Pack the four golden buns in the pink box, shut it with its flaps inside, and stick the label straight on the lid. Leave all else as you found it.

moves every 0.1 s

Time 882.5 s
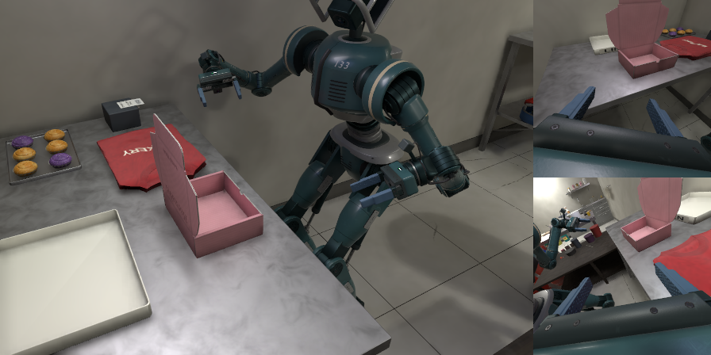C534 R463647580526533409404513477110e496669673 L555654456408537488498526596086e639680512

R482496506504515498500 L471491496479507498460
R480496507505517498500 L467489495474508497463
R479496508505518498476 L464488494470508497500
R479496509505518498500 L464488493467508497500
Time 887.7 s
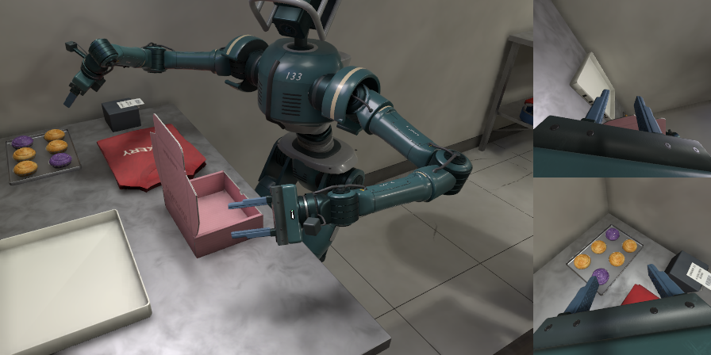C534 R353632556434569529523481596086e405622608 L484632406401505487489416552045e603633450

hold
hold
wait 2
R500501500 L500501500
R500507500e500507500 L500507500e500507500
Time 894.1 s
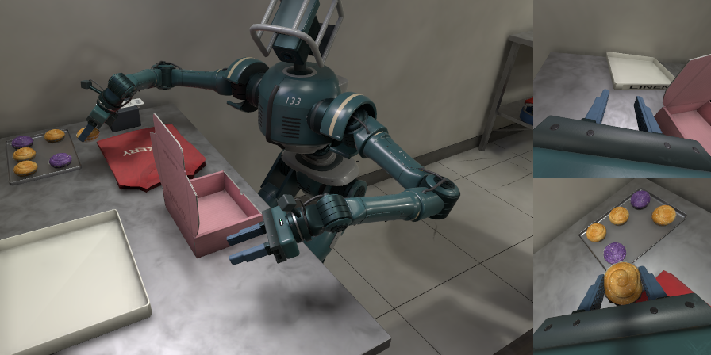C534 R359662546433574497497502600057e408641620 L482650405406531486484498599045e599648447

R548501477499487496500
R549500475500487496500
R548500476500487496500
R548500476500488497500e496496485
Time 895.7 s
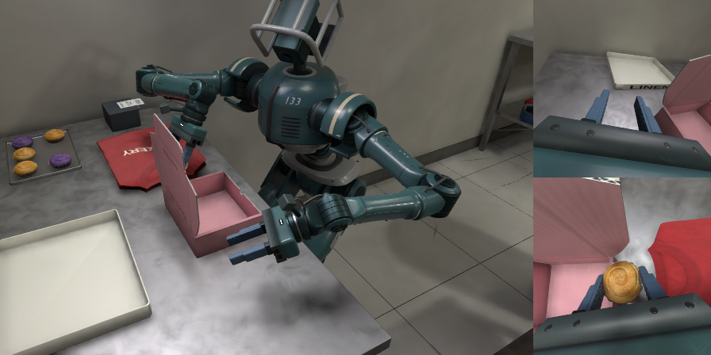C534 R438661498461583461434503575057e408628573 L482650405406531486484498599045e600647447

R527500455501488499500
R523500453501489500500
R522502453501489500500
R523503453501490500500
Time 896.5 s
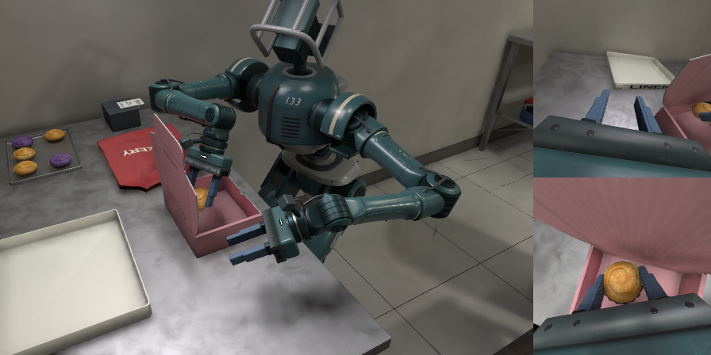C534 R459664460471585456416500554057e427629542 L482650405406531486484498599045e600647447

R507504490
R502501497
hold
hold
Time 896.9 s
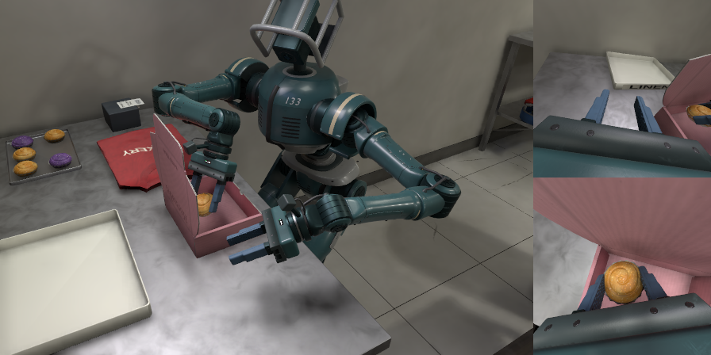C534 R461665458471585456416500554057e429629540 L482650405406531486484498599045e600647447

R499511497
R499524493
R499532493
R500532496
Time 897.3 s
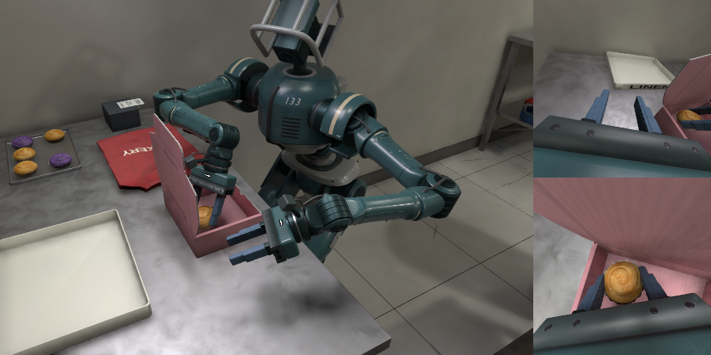C534 R460676455472585456416500554057e429633539 L482650405406531486484498599045e600647447

R500529499
R500522500500500500520
R500511500
R500504500
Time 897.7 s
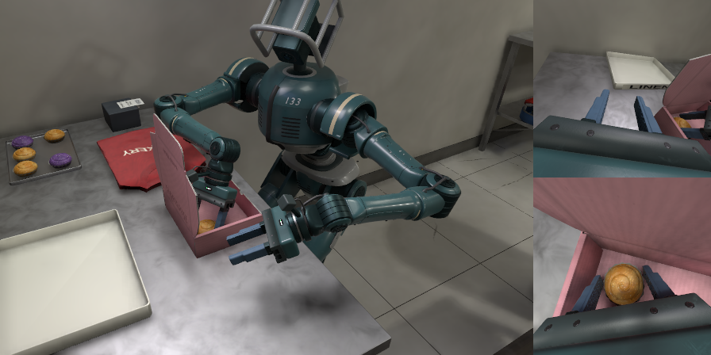C534 R460683455472585456416500554075e429638539 L482650405406531486484498599045e600647447

hold
hold
hold
R500486500
R501472501
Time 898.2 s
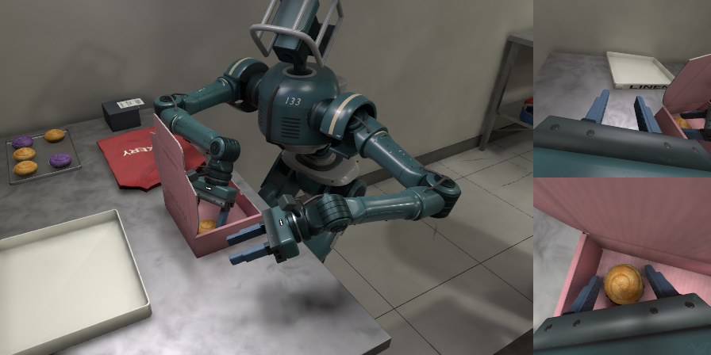C534 R460681455471585456416500554077e429637539 L482650405406531486484498599045e600647447

R503463503
R501460506
R492467520500502500500
R481478534500505500500
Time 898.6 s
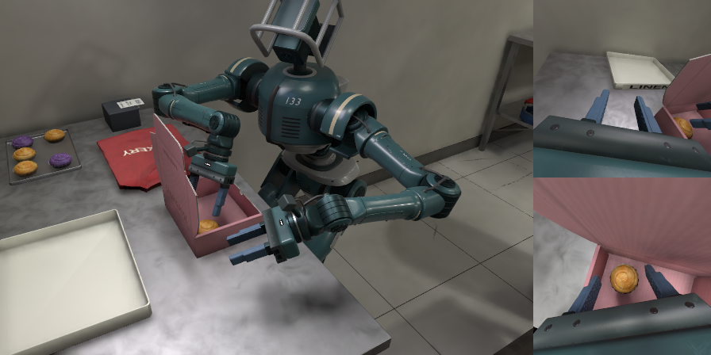C534 R460666459471585456416500555077e427630541 L482650405406531486484498599045e600647447

R474488542501507500500
R472493545501507501509
R471497546501507501500
R470499546501507501500
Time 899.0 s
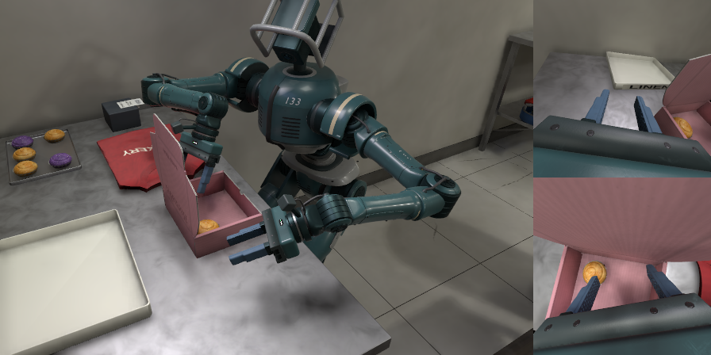C534 R448662478466585459422499563086e416628556 L482650405406531486484498599045e600647447

R468500545502507501500
R466501544502507500500e481498545
R464501542501508500500e484500546
R462500540501508501500e487503546
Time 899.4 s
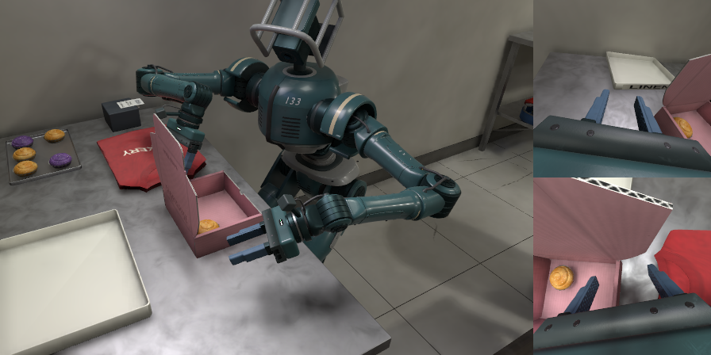C534 R433661497462585464429498571086e408628575 L482650405406531486484498599045e600647447

R461500537502507501500
R459500536502507501500
R458499534501508501500
R456499532501508501500
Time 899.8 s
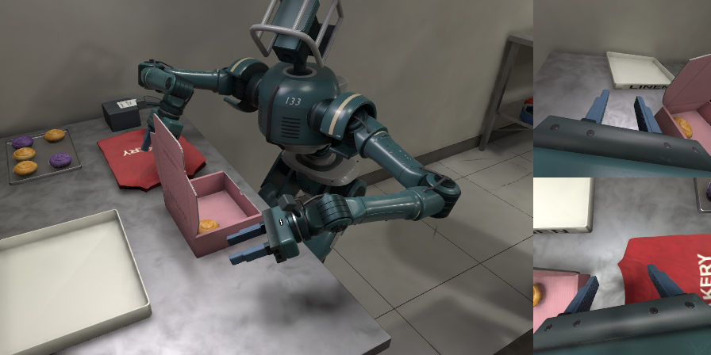C534 R415661513457585470438496578086e405630595 L482650405406531486484498599045e600647447

R455499530501507501500
R454499529501507501500
R454499528501507501500e505501531
R453499526501507501500e505501527
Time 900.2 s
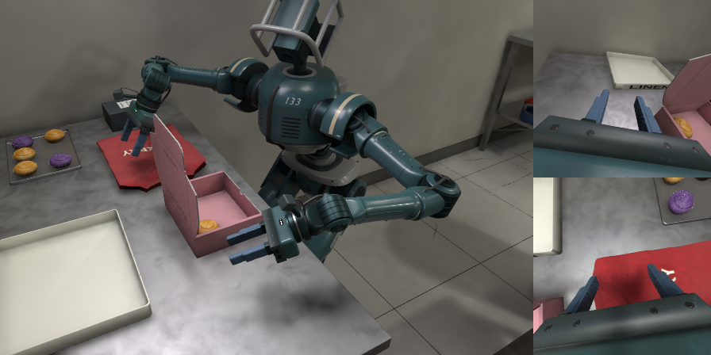C534 R395661526453585476447494584086e406632611 L482650405406531486484498599045e600647447

R453498526501507502500e506500525
R453498527500507502500e506502522
R454498527500507502500
R455498528500507503500
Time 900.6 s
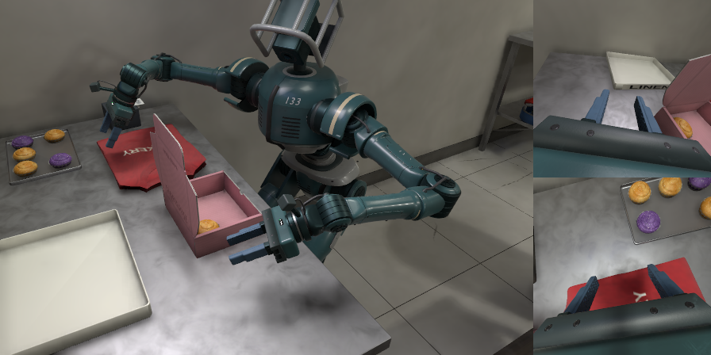C534 R374660538449584482456493589086e408633620 L482650405406531486484498599045e600647447

R455498529499507504500
R455497530498506504500
R456497531498506505500
R456497532497506506500
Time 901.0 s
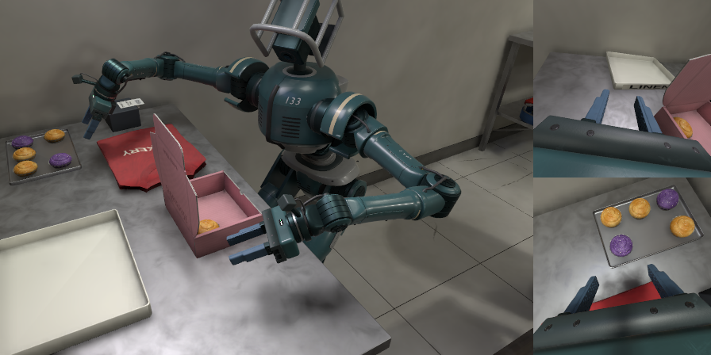C534 R355659551443581485465492593086e411635628 L482650405406531486484498599045e600647447

R458497532497506506500
R458497534496506507500
R459497535495506508500
R459498536495506508500
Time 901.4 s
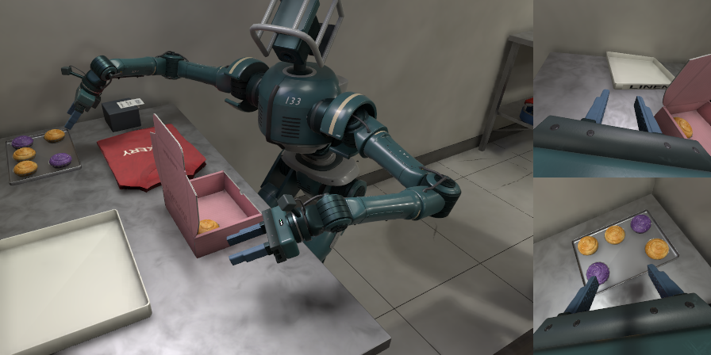C534 R336658566434574486474495596086e414636634 L482650405406531486484498599045e600647447

R459501535496506508500
R459507534496505508500
R462515529496505508500
R467522524497504507500
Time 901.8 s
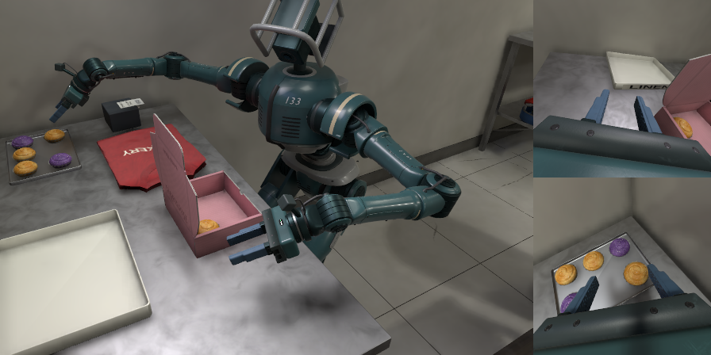C534 R318660580425565487482499598086e416638637 L482650405406531486484498599045e600647447

R477524515498502504500
R487522506499501502500
R495513500
hold
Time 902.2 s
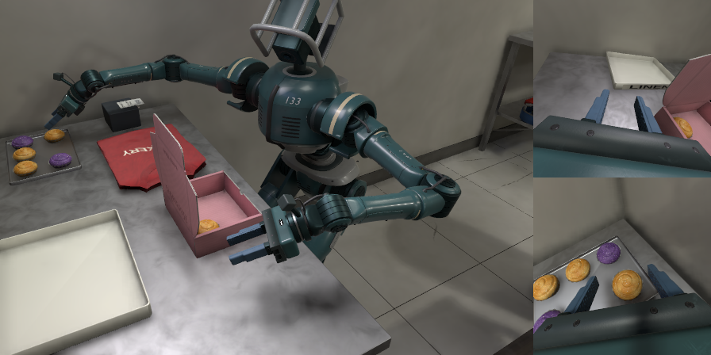C534 R311669584422562488484500599086e415640636 L482650405406531486484498599045e600647447

hold
hold
hold
R498509500e499498499
R497519500
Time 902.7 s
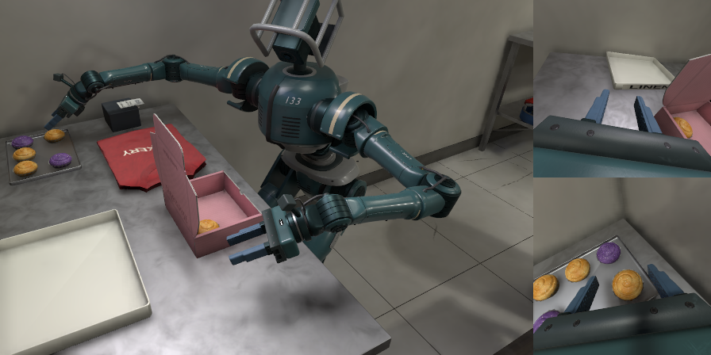C534 R311671584422562488484500599086e415639636 L482650405406531486484498599045e600647447

R496525500
R496526500
R496522500
R497517500499501500471
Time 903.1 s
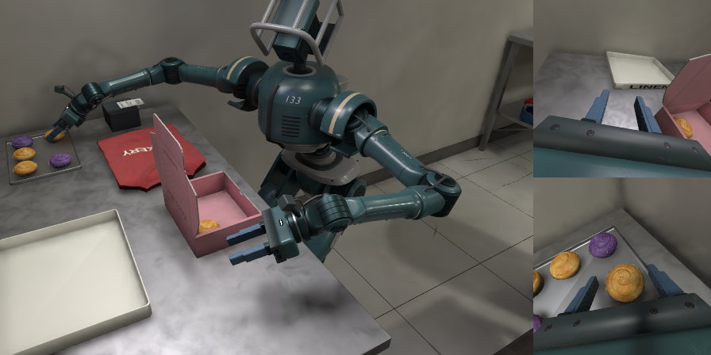C534 R309681584422562487484500599086e414641634 L482651405406531486484498599045e600647447

R498510500
R499504499500500500500
R500501500
hold
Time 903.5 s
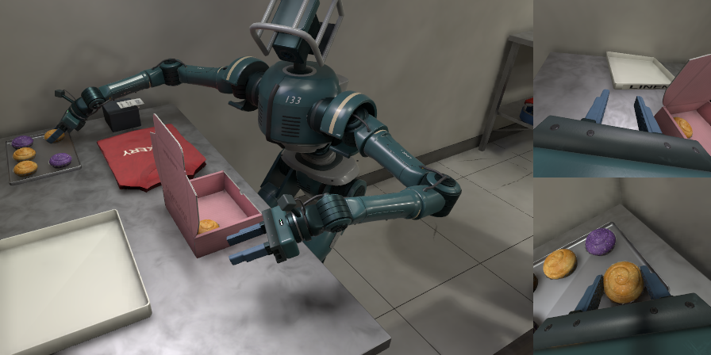C534 R309684584422562487484500599059e414642633 L482650405406531486484498599045e600647447

hold
R500498500
R500489500
R500478500
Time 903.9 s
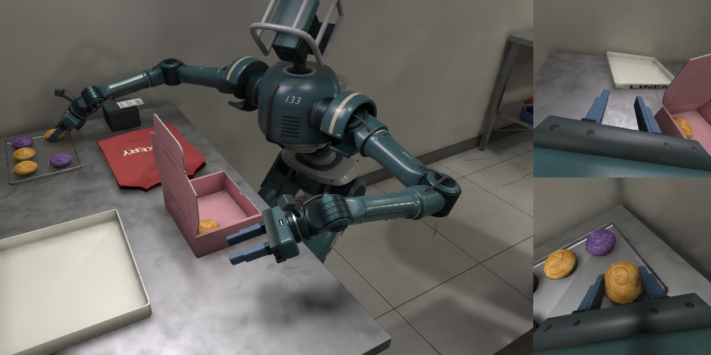C534 R309682584422562488484500599057e414642633 L482650405406531486484498599045e600647447

R500467500
R500463499
R500475499
hold
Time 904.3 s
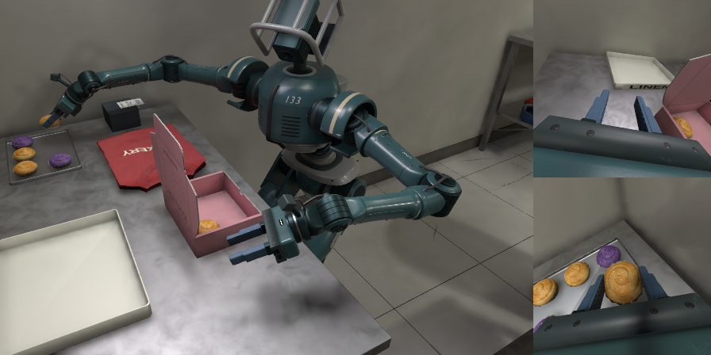C534 R309669584422562488485500599057e414639634 L482650405406531486484498599045e600647447

hold
hold
hold
hold
R510492493501499499500
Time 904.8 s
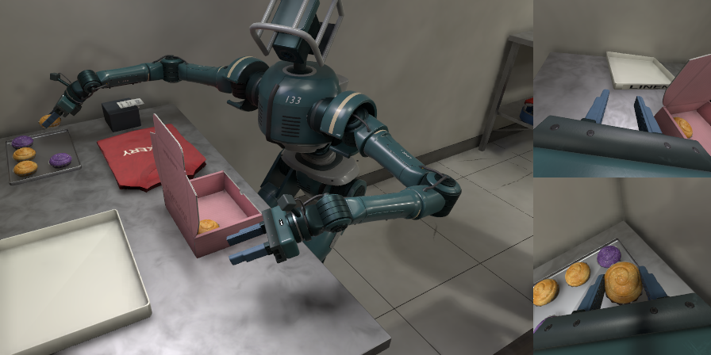C534 R309669584422562488485500599057e414639634 L482650405406531486484498599045e600647447

R520484484501498498500
R531483476503497496500
R538488470504497493500
R542494467505496492500e497494495 Le500500499
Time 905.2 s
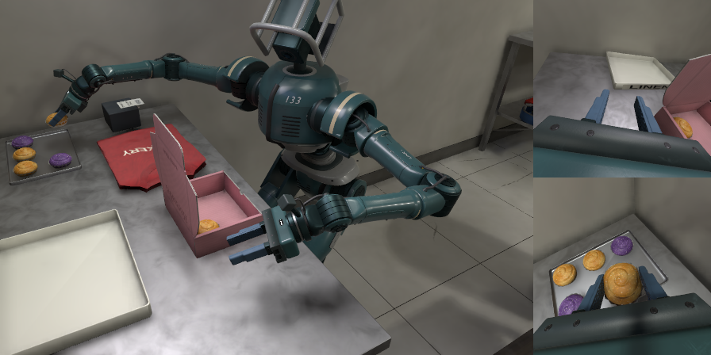C534 R321663574427567487481497598057e414638634 L482650405406531486484498599045e600647447

R544498466505496492500e496494493
R545500466505495492500e495496491 Le499505500
R546502467505494492500
R547502470504494492500
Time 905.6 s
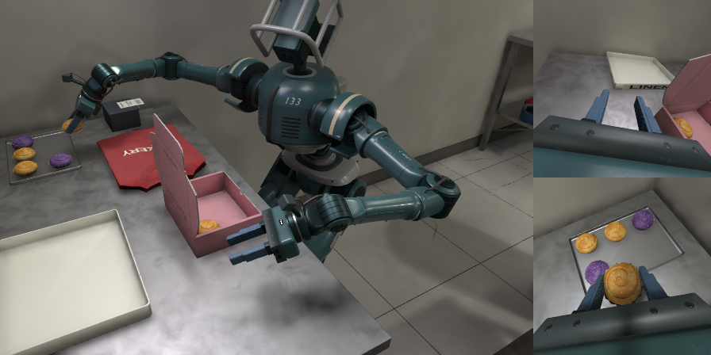C534 R341662560435575488474492596057e413636631 L482651405406531486484498599045e599648447

R548501471503494493500
R549500473503493494500
R550500474503492495500
R551500476502492496500
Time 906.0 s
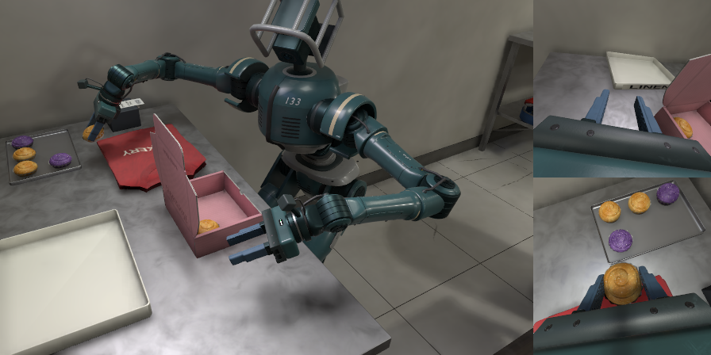C534 R362663548443581485463491592057e411635628 L482650405406531486484498599045e599648447

R551500478501492496500
R551500479500491496500e497495491
R551499479500491497500e496494490
R552499479500491497500e495494485
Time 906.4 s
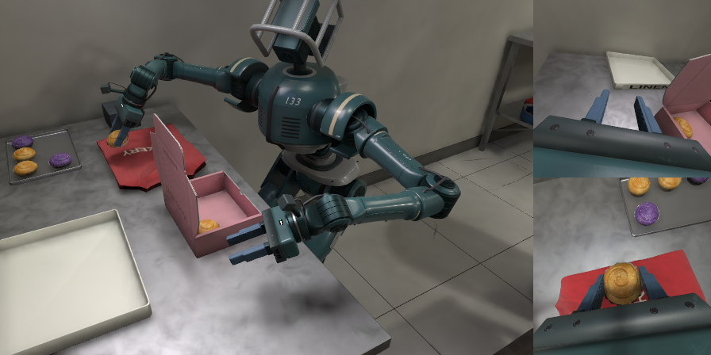C534 R385662539449584479451492587057e409634624 L482650405406531486484498599045e599648447

R551499478500491497500
R550499476500491498500
R549499474499490498500
R547499471499490498500
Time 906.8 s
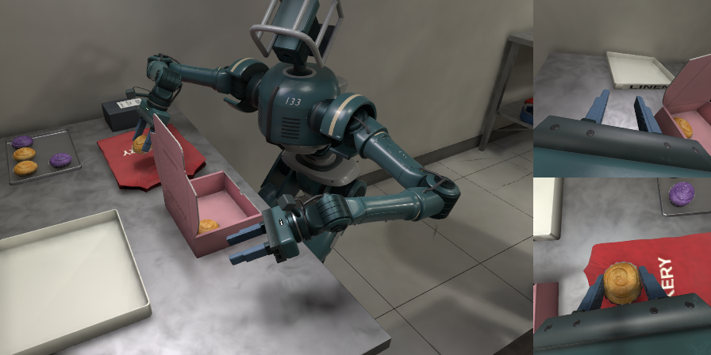C534 R407662528455585472439494579057e406632613 L482650405406531486484498599045e599648447

R545499468499490497500
R542498464499490498500
R539498461499490498500e500491452
R536498457498490498500
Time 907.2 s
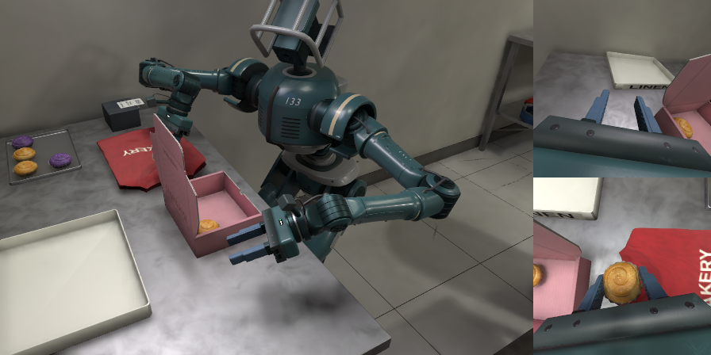C534 R426661513462586465428497569057e405629593 L482650405406531486484498599045e599648447

R533498455498491499500
R531500453498491499500
R530501453498491499500
R530503455498492499500
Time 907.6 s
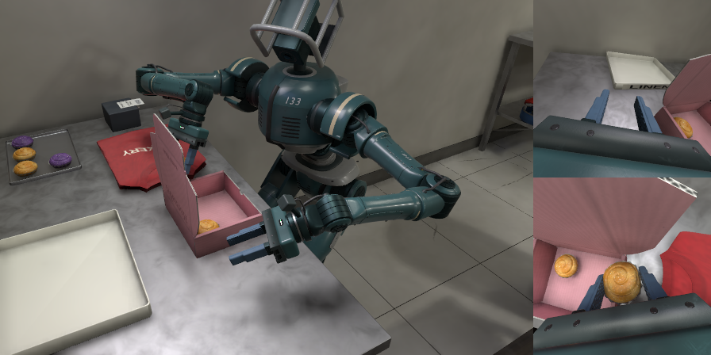C534 R440661493469585458419499559057e409628572 L482651405406531486484498599045e599648447

R529505459498494500500
R523507468499496500500
R516506478
R508504489
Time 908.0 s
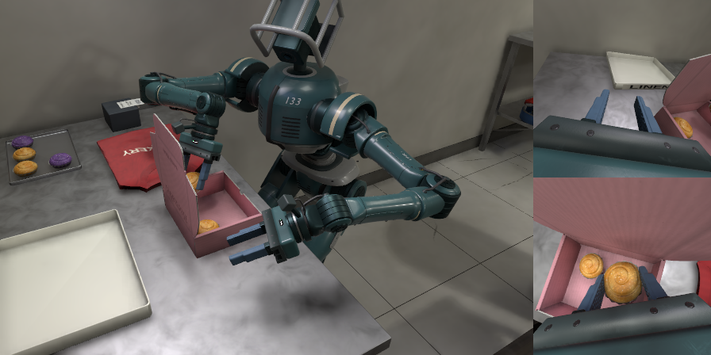C534 R451664478472585456415500553057e415629557 L482650405406531486484498599045e599648447

hold
R500500500
hold
R500501500
R499512497
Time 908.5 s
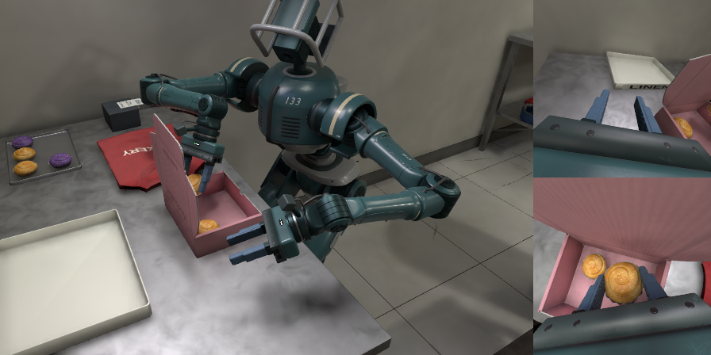C534 R451664477472585455415500553057e415629557 L482650405406531486484498599045e599648447

R498524495
R499531495
R500532497
R500528498e500513499
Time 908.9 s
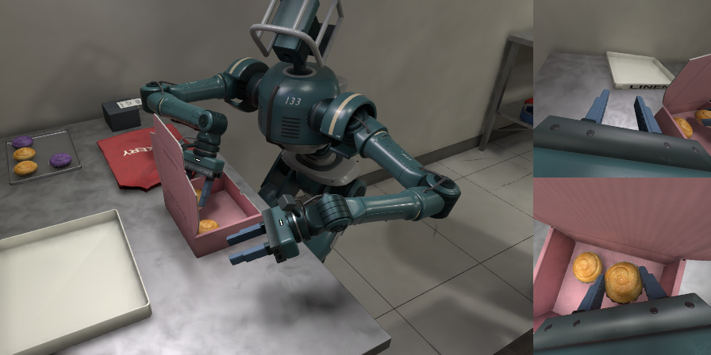C534 R451676475472585455415500553057e415636556 L482650405406531486484498599045e599648447

R500522500500500500520e500508500
R500512500
R500504500
hold
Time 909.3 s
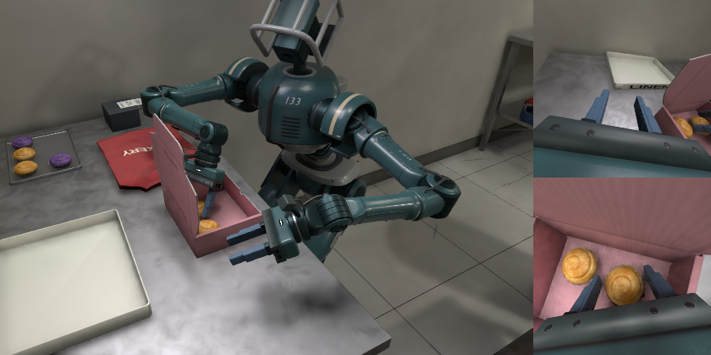C534 R451683475472585455415500553077e415638556 L482650405406531486484498599045e599648447

R500500500
hold
hold
R501486500
R501471501
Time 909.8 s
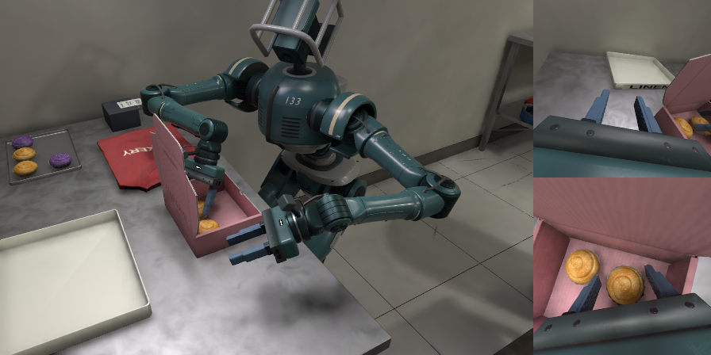C534 R451678475472585455415500553077e415637556 L482650405406531486484498599045e599648447

R502462503
R500460506
R489468519499502500500
R476480533498503500509
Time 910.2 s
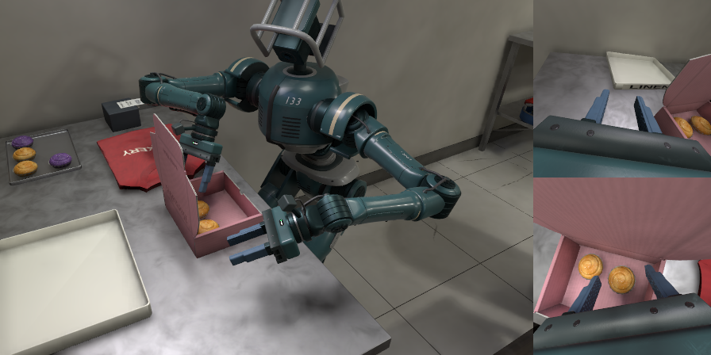C534 R448664481471584455416501555077e414629559 L482651405406531486484498599045e599648447

R468491540498504500500
R466497541498504501500 L500500500
R464501540498505501500e486503552
R461502538498506501500e489504555
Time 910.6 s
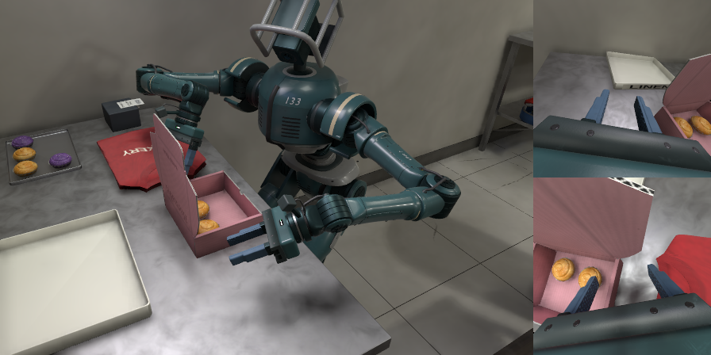C534 R433662499467582454420502560086e406630581 L482651405406531486484498599045e599648447

R458502534499506502500e494505550
R455502531499507503500e498505547
R452501526499508504500
R449500523499509504500
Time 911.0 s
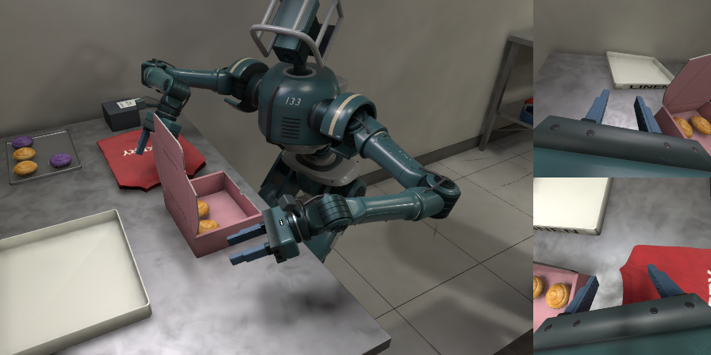C534 R412663512459580456427500569086e405633602 L482650405406531486484498599045e599648447

R447500520499509504500
R446500517499510505500
R446499514499510505500
R447498513499509505500
